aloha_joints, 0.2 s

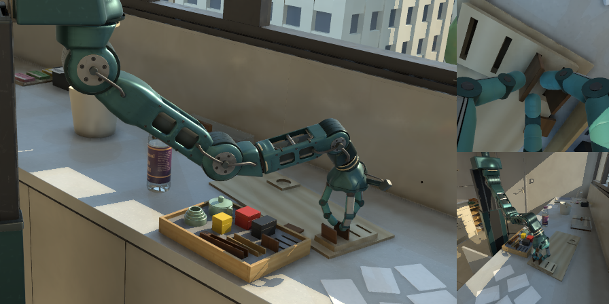R joints 4 47 59 14 -68 160, 682 -21 931, 0 0 -100, -96 -27 0, 19, tips 0 -18 151, 15 9 151, -15 9 151. Torso joints 695. Base. Camera -145 -1353 1663, 34 87 -35, 94 -34 7
[0.075, 0.827, 1.022, 0.237, -1.194, 2.785, 0.13, 0.000, -0.018, 0.151, 0.015, 0.009, 0.151, -0.015, 0.009, 0.151, 0.695, 0.000, 0.000, 0.000]

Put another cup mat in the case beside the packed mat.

[0.075, 0.825, 1.021, 0.238, -1.189, 2.784, 0.13, 0.000, -0.020, 0.152, 0.017, 0.010, 0.153, -0.017, 0.010, 0.153, 0.695, 0.000, 0.000, 0.000]
